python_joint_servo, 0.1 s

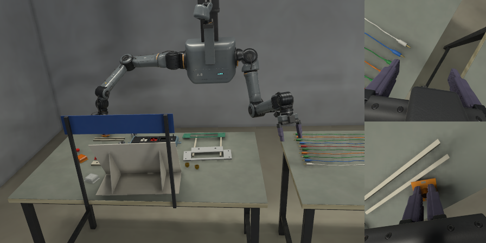R joints 90 106 -122 80 -47 11 -88, 225 -733 27, 22 1 -98, -42 -90 -10, 13. L joints 19 6 21 105 -5 -100 3, 553 435 150, 39 15 -91, 34 -94 0, 94. Torso joints 427. Base. Camera 2129 103 958, -90 -14 -40, -12 99 -7
right.servo_j([1.568, 1.854, -2.131, 1.388, -0.820, 0.197, -1.536])
right.gripper.move(0.013)
left.servo_j([0.330, 0.100, 0.364, 1.827, -0.096, -1.738, 0.060])
left.gripper.move(0.094)
torso.move(0.427)
base.move(0.000, 0.000, 0.000)

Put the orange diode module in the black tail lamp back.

right.servo_j([1.577, 1.907, -2.021, 1.442, -0.938, 0.156, -1.560])
right.gripper.move(0.007)
left.servo_j([0.328, 0.099, 0.364, 1.826, -0.096, -1.734, 0.061])
torso.move(0.428)
